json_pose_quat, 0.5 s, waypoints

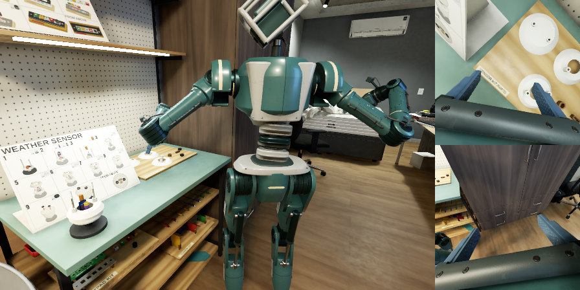R 265 -489 342, 70 48 -53, 66 -72 22, 110. L 223 551 136, 1 38 -93, 100 -4 -1, 98. Base. Camera -868 270 504, 95 -5 -31, -5 -100 1
{"right": {"position": [0.265, -0.489, 0.342], "rotation": [0.084, -0.794, -0.366, -0.478], "gripper": 0.110}, "left": {"position": [0.223, 0.551, 0.136], "rotation": [0.135, -0.707, -0.681, -0.136], "gripper": 0.098}, "base": [0.000, 0.000, 0.000]}

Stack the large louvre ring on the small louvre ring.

{"left": {"position": [0.332, 0.525, 0.077], "rotation": [0.165, -0.647, -0.730, -0.147]}}
